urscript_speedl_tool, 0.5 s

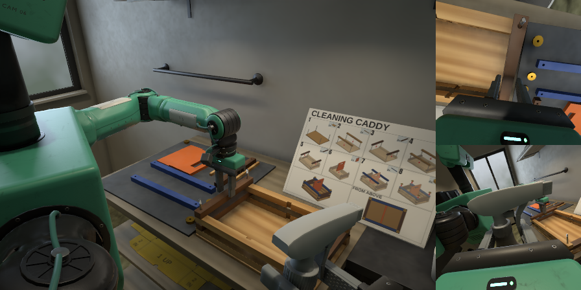R 69 273 257, -58 1 81, 80 17 57, 51. L 0 485 760, -1 100 0, -75 0 67, 33. Base. Camera 585, -2 41 91, 100 5 0

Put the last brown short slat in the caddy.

speedl(in_tool([0.000, 0.000, 0.000, 0.00, 0.00, 0.00]), a=5) # right
rq_move(148) # right
speedl(in_tool([-0.127, 0.079, -0.078, 0.02, 0.00, -0.03]), a=5) # left
rq_move(172) # left
set_base([0.000, 0.000, 0.000])
